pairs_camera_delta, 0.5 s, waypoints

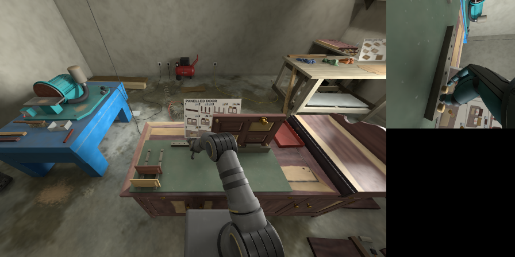R 10 101 969, 42 21 88, -74 -48 47, 15, tips 12 20 105, 13 59 105, 6 37 60. Base. Head 0 45. Camera 806, 0 -71 -71

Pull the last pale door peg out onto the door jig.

position x=+1 y=-21 z=-25 rotation rx=+1.0 ry=+0.0 rz=+2.1 grip=+1 thumb thumb_x=+0 thumb_y=+0 thumb_z=+0 index index_x=-1 index_y=+0 index_z=+0 middle middle_x=+0 middle_y=+0 middle_z=+2 | base forward=+0 left=+0 turn_left=+0.0
